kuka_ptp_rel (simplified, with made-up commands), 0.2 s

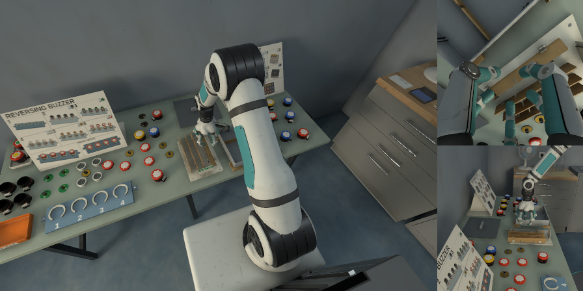R joints -1 46 98 0 36 -88, 609 13 878, 0 -1 -100, 0 100 -1, 59, tips 0 -38 146, 35 -12 147, 22 30 147, -22 30 146, -36 -12 147. Torso joints 752. Base. Camera 11 164 1687, 54 -19 -82, -33 -95 0

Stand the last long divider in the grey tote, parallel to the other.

PTP_REL {A1 -0.48, A2 1.05, A3 -0.29, A4 0.38, A5 -0.93, A6 -2.27}
GRIP(59.2)
